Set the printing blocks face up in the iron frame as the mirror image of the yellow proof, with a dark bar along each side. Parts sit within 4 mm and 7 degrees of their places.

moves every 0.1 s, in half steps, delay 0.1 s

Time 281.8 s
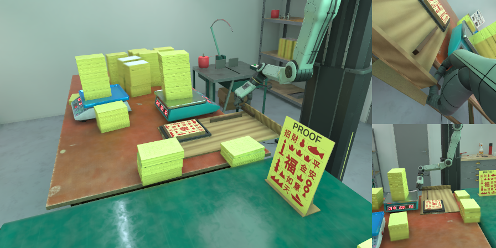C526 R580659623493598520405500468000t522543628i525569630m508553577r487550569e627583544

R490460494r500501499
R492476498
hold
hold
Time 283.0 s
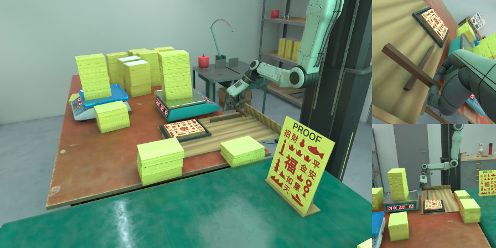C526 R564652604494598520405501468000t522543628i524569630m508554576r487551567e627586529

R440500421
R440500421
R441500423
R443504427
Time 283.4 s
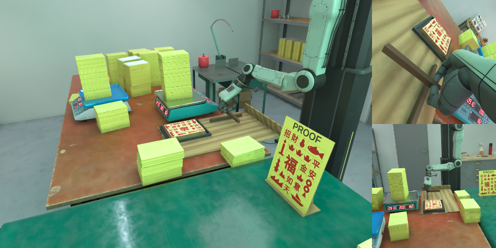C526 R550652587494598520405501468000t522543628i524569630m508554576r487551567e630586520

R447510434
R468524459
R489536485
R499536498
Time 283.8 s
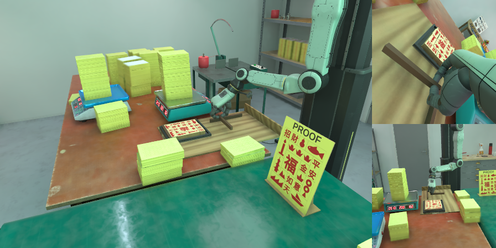C526 R540654574494598520405501468000t522543628i524569630m508554576r487551567e632586518

R501526502
R501520502
R500514500
R500508500
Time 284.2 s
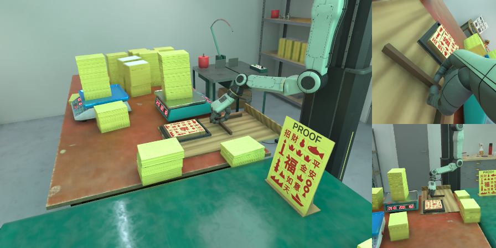C526 R540661573493598520405500468000t522543628i524569630m508554576r487551567e632586518

R500504500
hold
Rt502507497i502493496
Rt501502499i501497499
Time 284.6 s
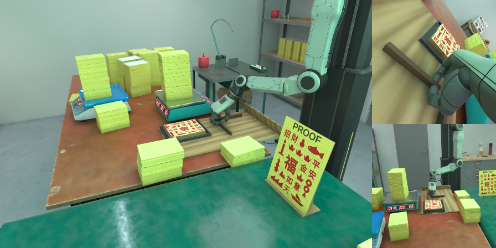C526 R540662573493598520405500468000t522543628i524569630m508554576r487551567e632586519

Rt500499500i499500500
Ri499501500
Rt500499500
Rt500499500i500501500
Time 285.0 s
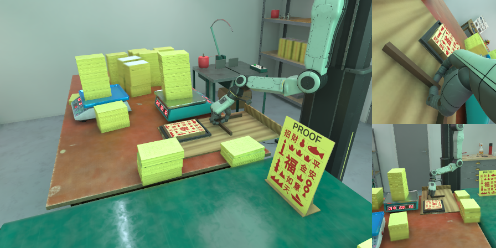C526 R540662573493598520405500468001t522541628i524570630m508554576r487551567e632586519

Rt500497500i500503500
Rt500494501i499507500m500499504r500499504
Rt500496500i499505500m500499508r500498506
Rm500498509r500499507
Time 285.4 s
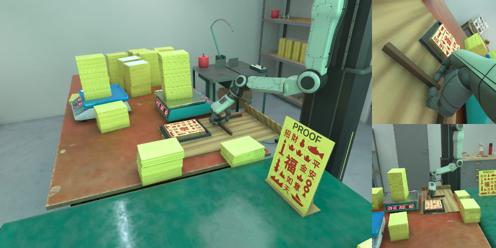C526 R540662573493598520405500468008t522537629i524575630m508553578r487551569e632586519

R500498500m500500507r500499507
R500488500m500500505r500499506
R500476500r500499504
R500464500m500501502
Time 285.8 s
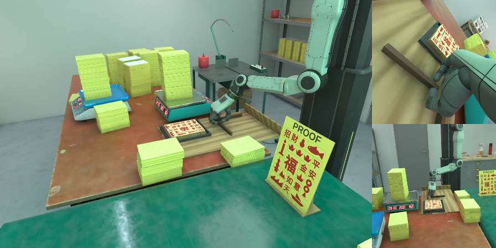C526 R540660573493598520405500468009t522536628i523576631m508552588r487549578e632586518

R500458500m500501502r500500501
R500472500
hold
hold
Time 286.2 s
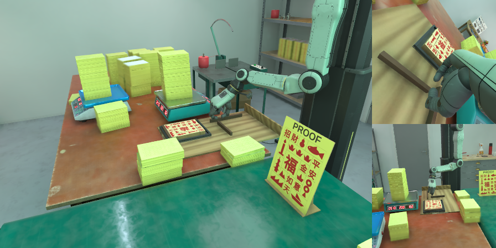C526 R540653573493598520405500468009t522536628i523576631m508553590r487549579e633586518

R505500484475504491500t500501501
R510498469450506484500t500501500i500498499m500500499
R514500467442508482500t500501500i500499500m500499500
R515502466442508482500m500499500
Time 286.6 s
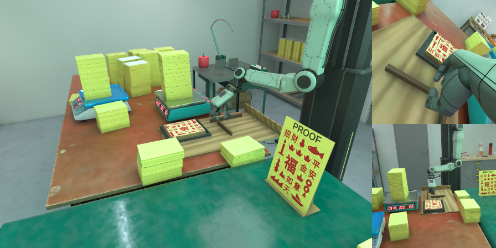C526 R541653568500600497404499471008t522537628i524575630m508553589r487549579e629586521

R513502470448506485500i500501500m500500501
R510500476459504489500
R506500483470504492500
R505502488481502495500
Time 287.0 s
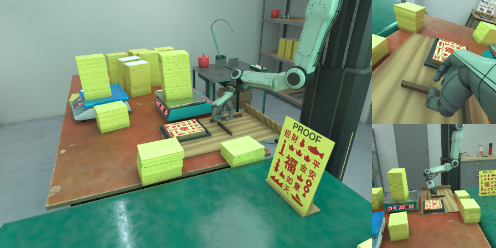C526 R545654560509592462403500475008t522537628i524576630m508552590r487549579e622586529

R503500494492500498500
hold
R500500500
hold
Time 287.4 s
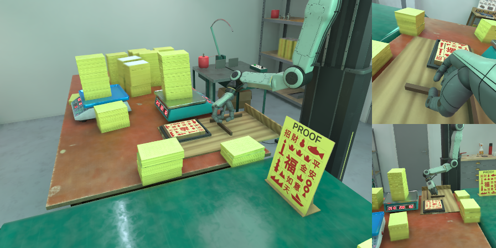C526 R545654559511589456403500476008t522537628i524576630m508552590r487549579e621585531

R500502500
R500514500
R500526500497502499500
R500526500
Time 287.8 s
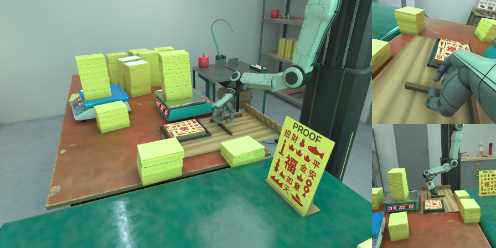C526 R545656559511589456403500476008t522537628i524576630m508552590r487549579e621585532

R500522500
R500516500
R500510500
hold
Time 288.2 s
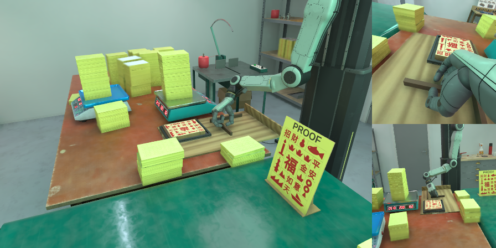C526 R545660559511589455403500477008t522537628i524576630m508552590r487549579e620585533

hold
Rt500501500i500499500
Rt500504500i500496500
hold
Ri500495500
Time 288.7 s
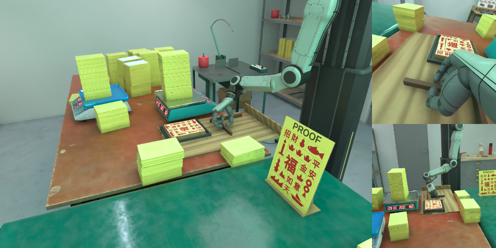C526 R545661559511589455403500477004t522540628i524574630m508552590r487549579e620585533

Rt500502500i500495500
Ri500495500
Rt500503500i501495500
Rt500499500i500499500
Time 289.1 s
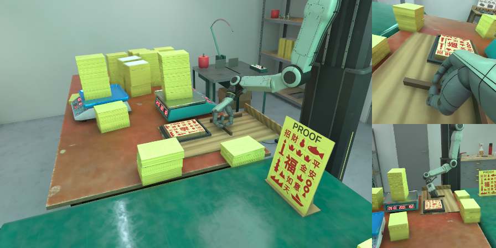C526 R545660559511589455403500477000t522542629i524568631m508552590r487549579e620585533

Rt500501499i500498499m500500498r500500499
Rt501504497i501496497m500499496r500500496
hold
Rt501506498i501495497m500500496r500500496
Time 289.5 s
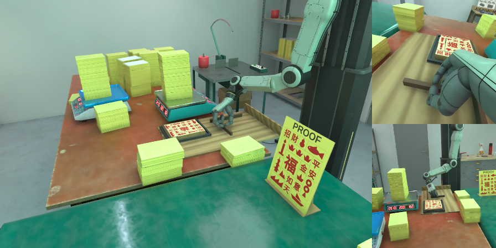C526 R545660559511589455403500477000t522542628i525568631m508552587r487549577e620585533

Rm500500496r500500497
Rm500500496r500500497
Rm500500496r500501497
hold
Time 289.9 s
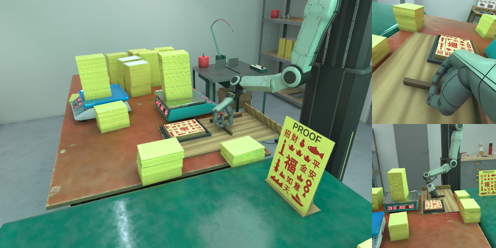C526 R545660559511589455403500477000t522542628i525568631m508552582r487549573e620585533

R500498500t500503499i500496498m500500496r500501497
R500496500t500502500i500497499m500501497r500501498
R500490500m500501499r500501499
R502484499m500501501r500500501
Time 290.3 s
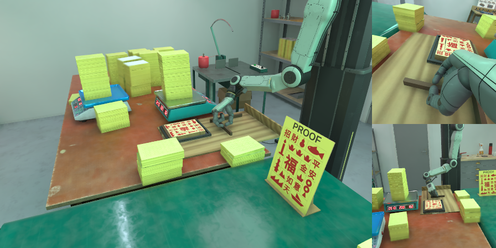C526 R545660559511589455403500477000t522542629i525568631m508553578r487550570e620585533

R502474499t500503499m500500502
R496464500
R474458503498500505500
R449462508495500512500
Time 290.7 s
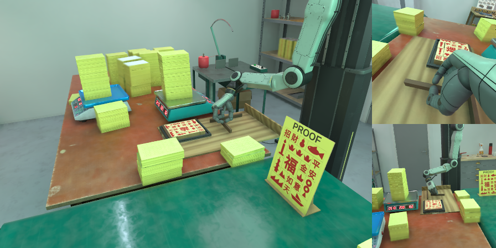C526 R544653559510589456403499477000t522542629i524567631m508553580r487550571e621585532

R418480514493502520500
R401500516490502524500
R414508514491502521500t501504498i501496498r500500501
R436506508495502516500r499500500
